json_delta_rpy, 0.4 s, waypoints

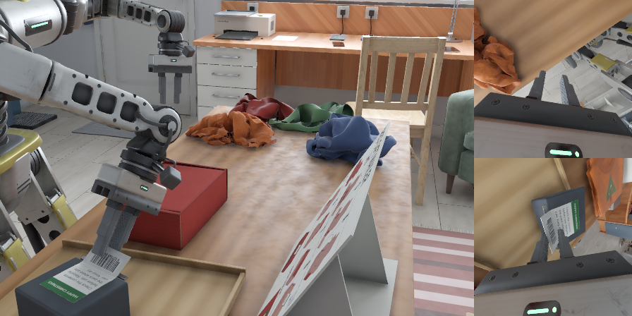R 380 -402 106, -28 -50 -82, -40 -71 58, 20. L 300 332 149, -1 -18 -98, -82 -57 11, 30. Base. Camera 667 -1103 534, -12 93 -35, 99 13 1

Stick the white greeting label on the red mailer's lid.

{"right": {"position": {"x": 0.1, "y": -0.2, "z": 0.1}, "rotation": {"roll": 0.2, "pitch": -0.4, "yaw": -0.5}, "grip": 0.00}, "left": {"position": {"x": 0.3, "y": -0.4, "z": -0.1}, "rotation": {"roll": 0.4, "pitch": -0.2, "yaw": -0.6}}, "base": {"forward": 0.1, "left": 0.1, "turn_left": 0.0}}
